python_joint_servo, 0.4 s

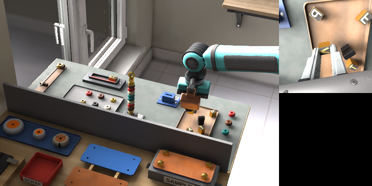R joints 2 -9 116 0 73 -105, 554 -15 52, 0 0 -100, -97 -23 0, 19. Base. Camera 137 1263 1127, 35 -71 -60, -89 -46 3
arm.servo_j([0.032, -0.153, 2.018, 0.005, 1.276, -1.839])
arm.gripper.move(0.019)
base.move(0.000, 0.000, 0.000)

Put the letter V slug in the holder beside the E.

arm.servo_j([0.085, -0.030, 1.786, 0.002, 1.383, -1.513])
arm.gripper.move(0.011)
